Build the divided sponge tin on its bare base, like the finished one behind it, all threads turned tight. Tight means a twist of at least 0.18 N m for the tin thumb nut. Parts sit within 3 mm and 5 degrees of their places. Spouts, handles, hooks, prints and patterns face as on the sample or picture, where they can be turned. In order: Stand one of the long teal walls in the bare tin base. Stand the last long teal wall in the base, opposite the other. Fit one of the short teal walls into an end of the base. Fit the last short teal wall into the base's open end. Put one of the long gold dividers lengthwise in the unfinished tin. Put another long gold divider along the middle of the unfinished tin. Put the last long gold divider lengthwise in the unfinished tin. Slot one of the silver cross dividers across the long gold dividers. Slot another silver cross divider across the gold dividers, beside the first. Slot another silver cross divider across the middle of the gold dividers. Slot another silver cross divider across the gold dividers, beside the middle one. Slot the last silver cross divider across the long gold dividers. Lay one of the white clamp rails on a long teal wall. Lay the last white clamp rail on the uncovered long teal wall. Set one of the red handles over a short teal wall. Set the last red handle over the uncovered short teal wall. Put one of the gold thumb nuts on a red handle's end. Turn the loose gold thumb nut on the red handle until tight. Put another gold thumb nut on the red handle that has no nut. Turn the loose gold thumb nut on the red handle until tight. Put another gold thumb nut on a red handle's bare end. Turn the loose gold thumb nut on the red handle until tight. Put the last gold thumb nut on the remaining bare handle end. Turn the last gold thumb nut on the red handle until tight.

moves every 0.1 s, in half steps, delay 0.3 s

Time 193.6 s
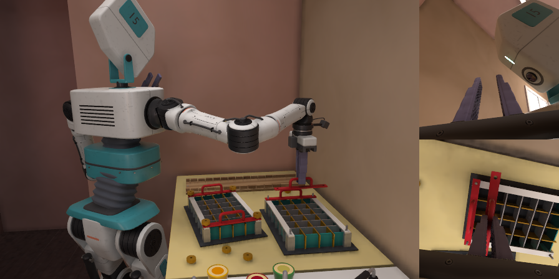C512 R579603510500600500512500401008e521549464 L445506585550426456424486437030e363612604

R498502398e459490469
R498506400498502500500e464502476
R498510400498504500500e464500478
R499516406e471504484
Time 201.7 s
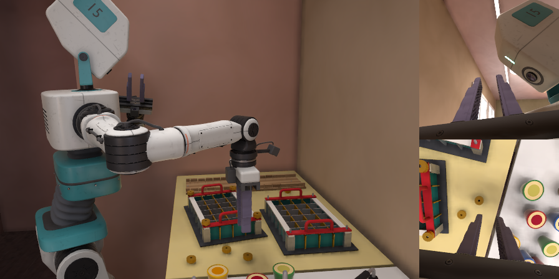C512 R521607443500600500516500401028e462539397 L437506533521425437402486483030e374612590

R512500531500464500500
R512512529500464500500
R507526524500466500500
R505534515500466500500
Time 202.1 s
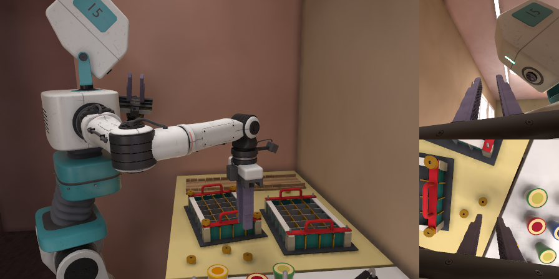C512 R523606447500600500533500406028e465539399 L437506533521425437402486483030e374612590

R504538509500464500500
R503538507500464500500
R501540504500466500500
R502540502500466498500
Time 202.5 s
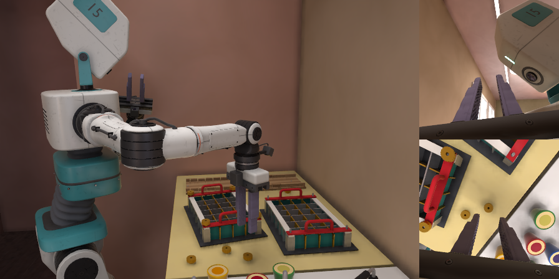C512 R524613451500600500557500418039e469539402 L437506533521425437402486483030e374612590

R500540500500466498500
R500538500500466500500
R500536500500472500500
R500532502500480500500
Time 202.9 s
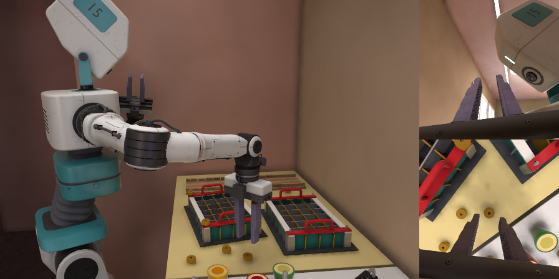C512 R525622452500600500576500435039e470540402 L437506533521426437402486483030e374612590

R500520502500490500500
hold
hold
hold
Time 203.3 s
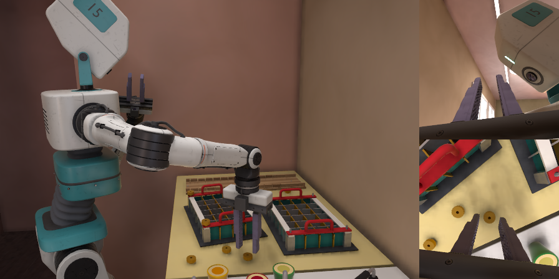C512 R525628452500600500586500448039e471540404 L437506533521426437402486483030e374612590

R502508498
R502516498502500500500
R500524498
R500526500
R500520500
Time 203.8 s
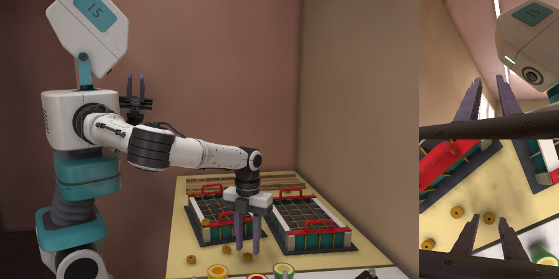C512 R525630452500600500586500448039e471541404 L437506533521426437402486483030e374612590

R500512500
hold
hold
R500500500500500498461
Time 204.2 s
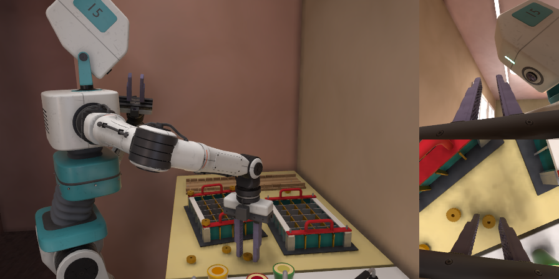C512 R525634452500600500586500448039e472541404 L437506533521426437402486483030e374612590

hold
R500500500500500500500
hold
hold
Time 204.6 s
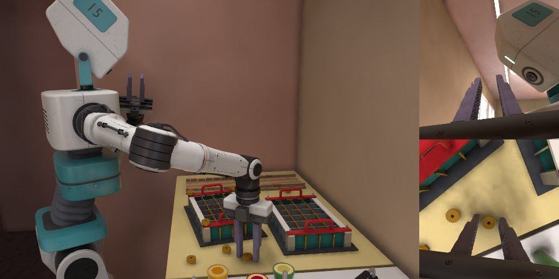C512 R525635452501600501586500448039e472541404 L437506533521426437402486483030e374612590

hold
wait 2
R500480500500496500500
R500460500500490500500
R502444500500478500500
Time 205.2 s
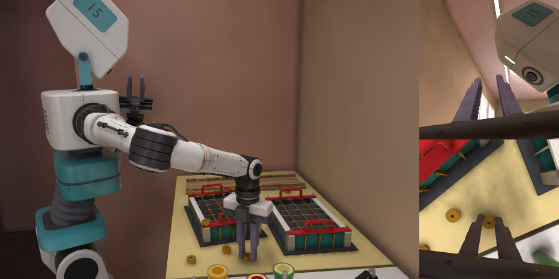C512 R525635452500600501586500448025e472541404 L437506533521425437402486483030e374612590

R506436501500468500500
R513434505500464502500
R521438508500464502500
R534448511500466500500
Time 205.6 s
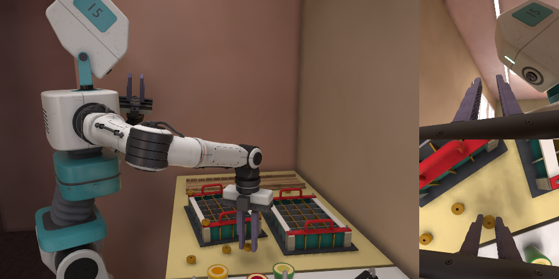C512 R526623452501600501593500462025e470540403 L437506533521425437402486483030e374612590

R546460513498466500500
R558476518498464500500e541490537 Le500500500
R563492521500464500500
R565498521500464498500
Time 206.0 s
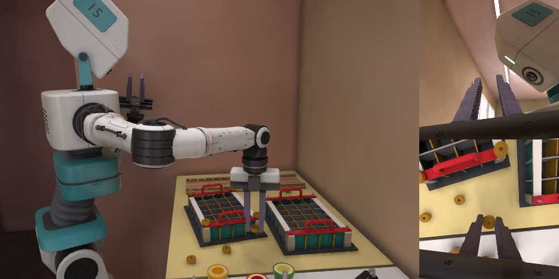C512 R533612454500600501599500488025e475539406 L436506533521425437402486483030e374612590

R563502519500464498500
R563504519500464498500
R562510519498464498500
R546518515498468498500
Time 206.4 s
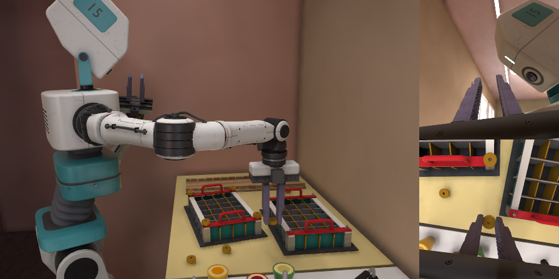C512 R547611458499600501599501516025e485538416 L437506533521425437402486483030e374612590

R529524510500474498500
R514518503500486498500
hold
hold
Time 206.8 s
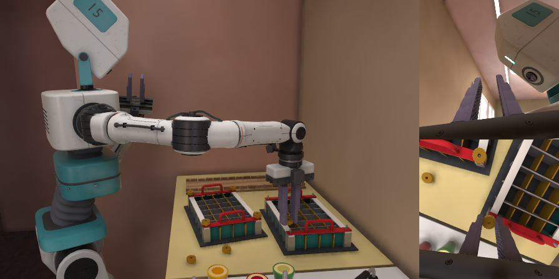C512 R557614462500600500592500539025e491539426 L437506533521425437402486483030e374612590

R500498500500500500500
hold
hold
R500502500
R498504498
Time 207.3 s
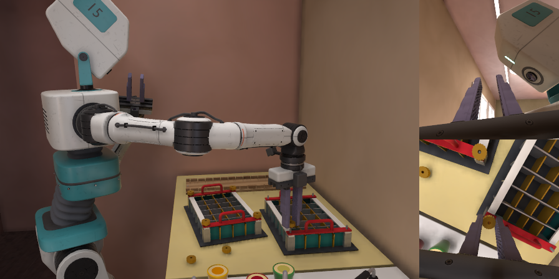C512 R557615462500600500591500540025e491539426 L437506533521426437402486483030e374612590

R498508498
R500508500
R500510500
R500510500
R500510500
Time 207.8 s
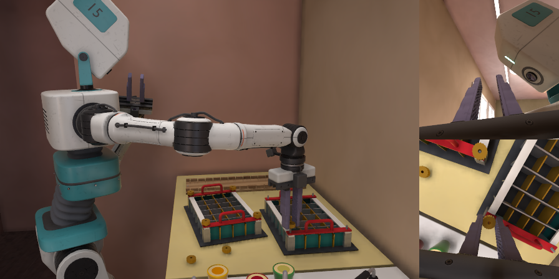C512 R557616461500600500591500540025e491540426 L437506533521426437402486483030e374612590

R500510500
hold
hold
hold
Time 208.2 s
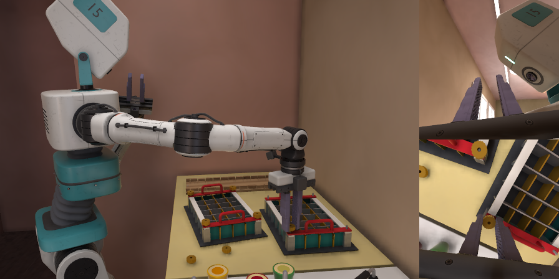C512 R557619462500600500591500540025e491541426 L437506533521426437402486483030e374612590

hold
R500502500498542500500
R500502500500584502500
R500502500500600500500
R500502500500602500500
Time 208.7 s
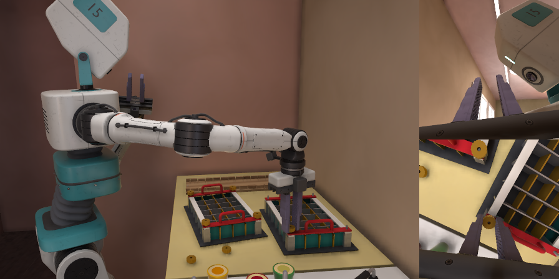C512 R557619462500600500596500529025e491541426 L436506533521425437402486483030e374612590

R500502500500602500500e502494500
R500502500500602500500
R500502500500602500500
R500502500500602500500
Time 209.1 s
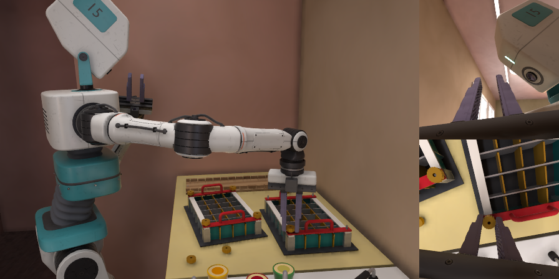C512 R557619462500600500589500455025e491540426 L436506533521425437402486483030e374612590

R500502500500602500500
R500502500500602500500
R500502500500600500500
R500502500500600500500e502492500
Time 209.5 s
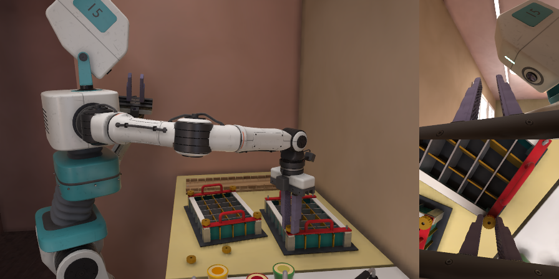C512 R557619462500600500532500405025e491540426 L436506533521425437402486483030e375612590

R500502500500602500500
R500500500500602500500
R500500500500602500500
R500500500500602500500
